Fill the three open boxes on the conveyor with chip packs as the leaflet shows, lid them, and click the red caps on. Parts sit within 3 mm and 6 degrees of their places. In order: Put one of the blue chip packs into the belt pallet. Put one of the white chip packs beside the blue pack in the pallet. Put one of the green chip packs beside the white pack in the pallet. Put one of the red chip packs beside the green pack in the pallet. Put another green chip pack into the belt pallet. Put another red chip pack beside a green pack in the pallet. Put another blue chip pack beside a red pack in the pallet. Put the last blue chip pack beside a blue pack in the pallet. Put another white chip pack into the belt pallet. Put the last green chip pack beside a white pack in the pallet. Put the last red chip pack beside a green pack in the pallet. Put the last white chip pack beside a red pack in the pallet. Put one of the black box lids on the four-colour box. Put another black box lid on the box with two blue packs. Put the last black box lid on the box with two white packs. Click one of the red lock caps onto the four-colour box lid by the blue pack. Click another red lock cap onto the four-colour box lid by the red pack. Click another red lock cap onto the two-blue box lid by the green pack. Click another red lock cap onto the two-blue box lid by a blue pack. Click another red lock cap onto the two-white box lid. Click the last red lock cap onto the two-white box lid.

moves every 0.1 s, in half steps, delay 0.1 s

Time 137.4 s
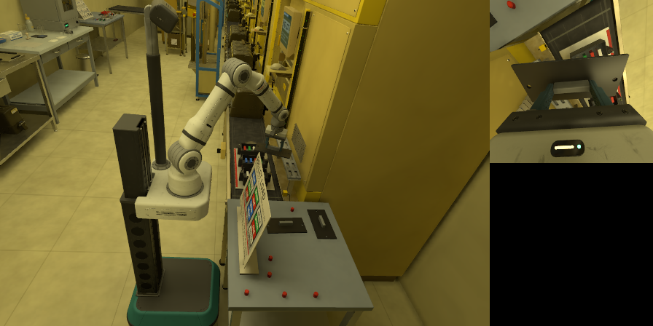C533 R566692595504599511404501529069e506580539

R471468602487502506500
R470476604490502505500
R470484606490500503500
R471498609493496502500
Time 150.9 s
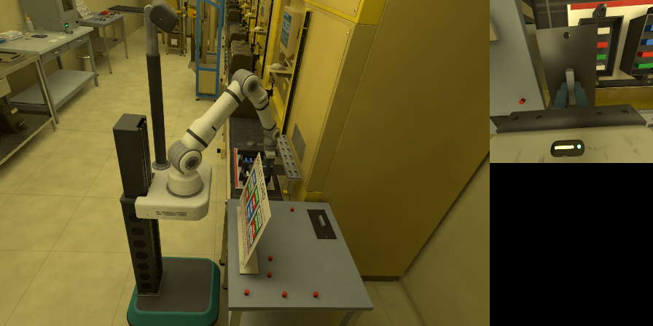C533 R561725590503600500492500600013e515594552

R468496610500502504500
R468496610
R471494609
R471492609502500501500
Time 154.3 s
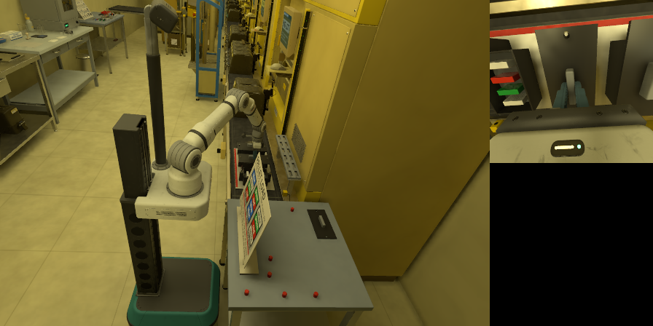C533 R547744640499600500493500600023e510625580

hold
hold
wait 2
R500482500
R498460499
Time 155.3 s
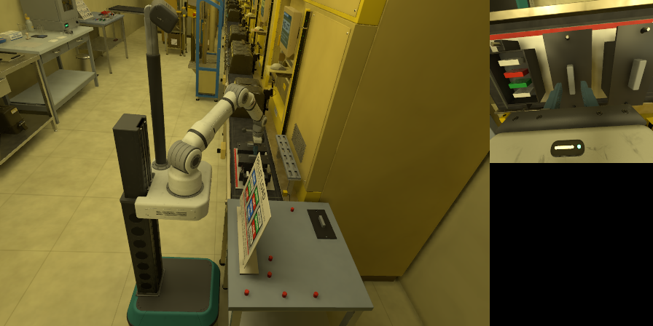C533 R547732640499600501493499600036e508617577

R512480425499518508500
R520494405499524508500
R531502398500528506500
R543502401499532502500
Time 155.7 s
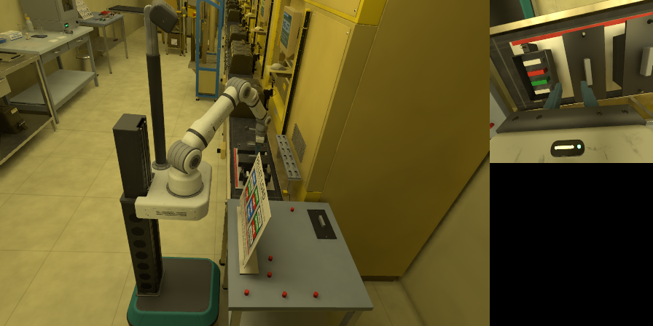C533 R550727623495600501508499600036e512605566

R553500402500534500500
R558502405498536499500
R560502405498536499500
R561502408498534499500
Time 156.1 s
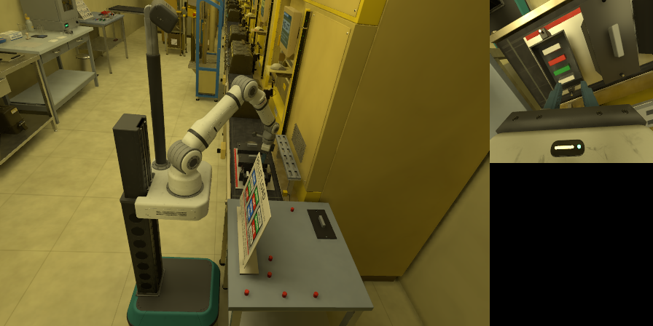C533 R560727606494600502529499596036e518602558

R560500407499534497500
R560500407499536497500
R560502407498536499500
R561502408498534499500
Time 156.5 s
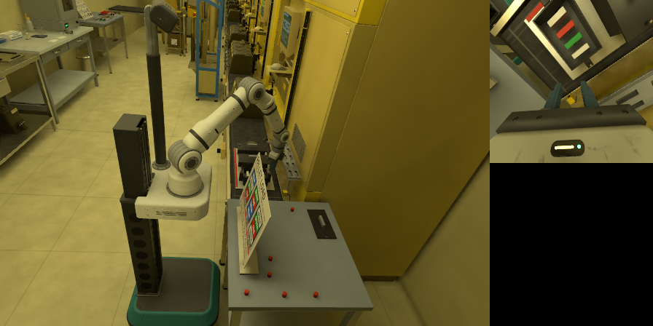C533 R574728584496600503555499584036e527600545

R562502406498534499500
R560502405499536497500
R560502405497536497500
R560502407496534499500
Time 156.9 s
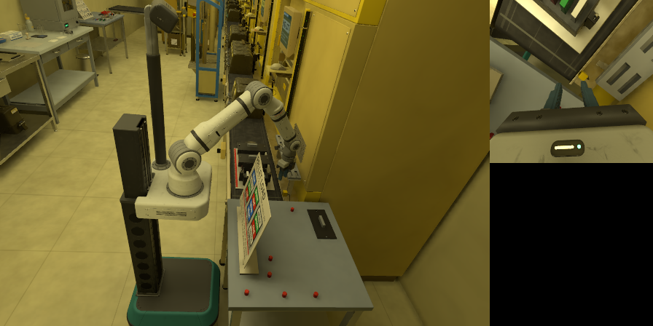C533 R587728565498600504574499567036e533600534

R561500408498534499500
R560502407498536499500
R560500405498536499500
R561502408498534499500
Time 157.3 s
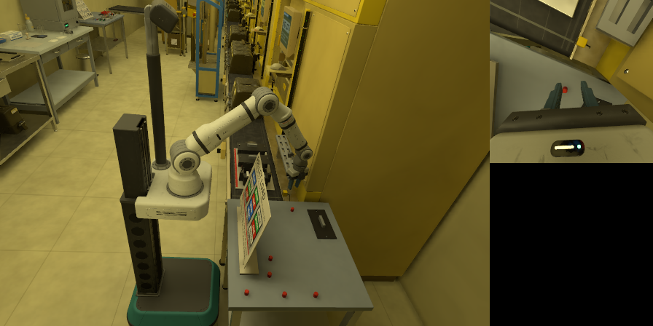C533 R600729546498600503589500547036e540603524

R567502410498532499500
R572500414496532499500
R578500421496528499500
R583500429498524499500
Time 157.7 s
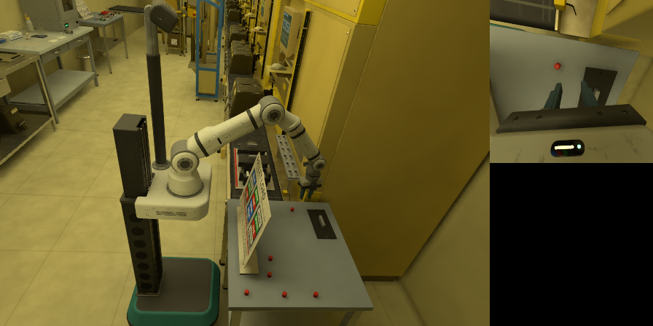C533 R612729529499600502596500527036e545608516

R588502438498520499500
R587506446498518499500
R569524460499512497500
R546542475499508497500
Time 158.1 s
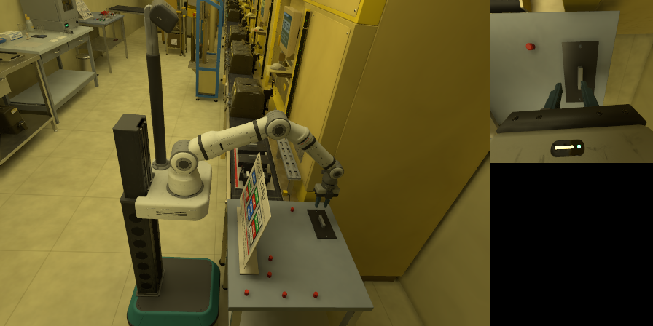C533 R632730515499600501599501511036e554624508

R522546487
R508538497
R500522500
hold
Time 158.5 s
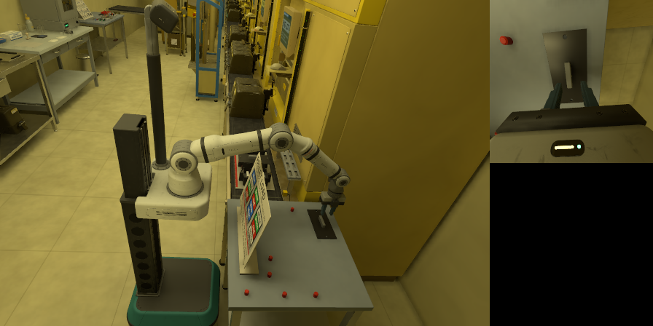C533 R636738513500600500600500509036e556632507

hold
hold
hold
R497514503
R494530504
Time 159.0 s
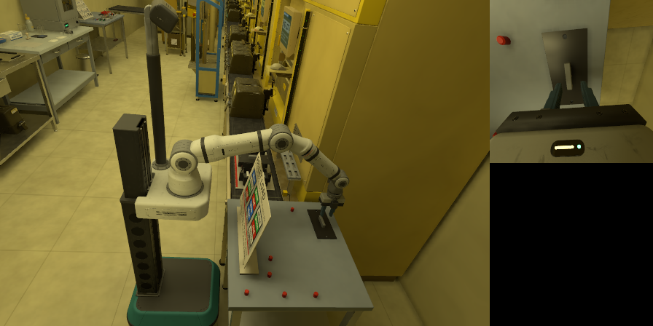C533 R636739513500600500600500509036e556632507

R492550503499500502500
R492556503
R493552502
R497534501
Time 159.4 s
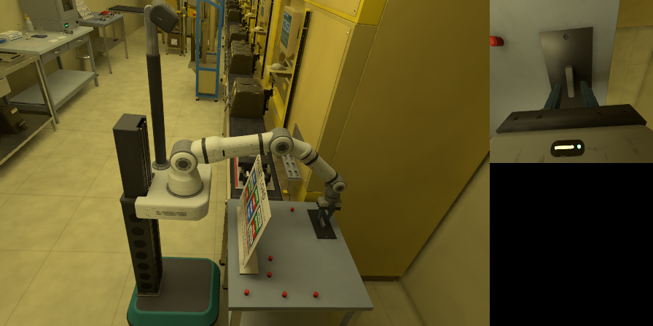C533 R634748513499600500600501509036e558637508

R500516500
hold
hold
R498500499500500500464
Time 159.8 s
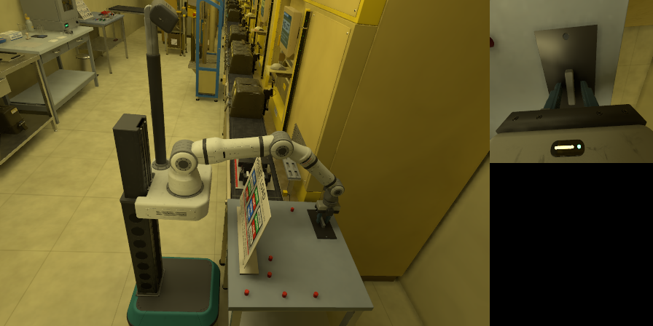C533 R634752514499600500600501509036e558640508

hold
hold
R500500500
hold
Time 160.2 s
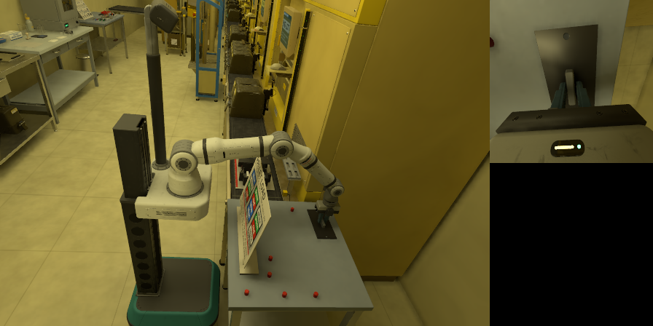C533 R634752513500600500600500509014e558640508

hold
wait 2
R500480500
R500456500
R498428499
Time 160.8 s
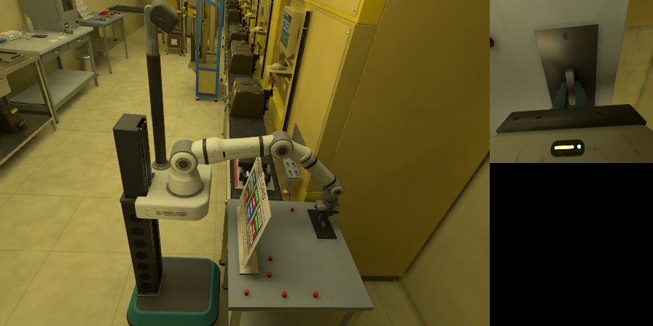C533 R634750513500600500600500509013e558637508

R491414501500498500500
R469422503498490499500
R444440506496480499500
R418458518496472500500
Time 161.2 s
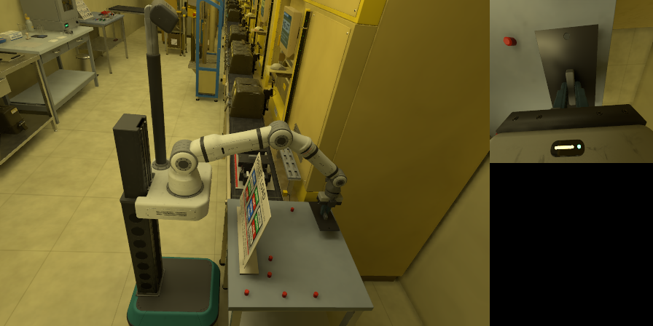C533 R630735514500600499599500513013e552621508

R405466534497466501500
R404474553501462503500
R410476566504460501500
R415480574504460501500
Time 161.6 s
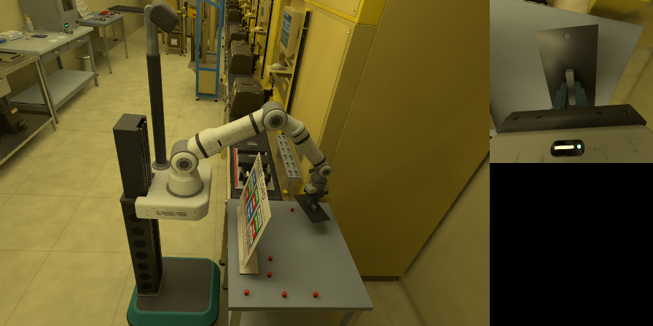C533 R612729522501600498593500537013e543605514

R417480577503460503500
R416480579503460503500
R417478577503460503500
R417480577503462503500
